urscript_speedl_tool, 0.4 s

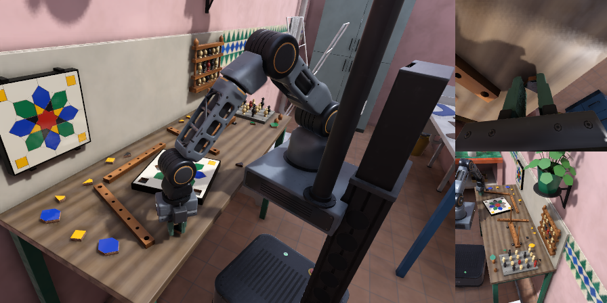R -85 532 505, -1 100 -1, 93 1 38, 19. Base. Camera 561, 5 50 87, 100 -10 0

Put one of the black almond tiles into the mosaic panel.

speedl(in_tool([0.212, 0.085, -0.062, 0.01, 0.00, -0.18]), a=5)
rq_move(255)
set_base([0.000, 0.000, 0.000])
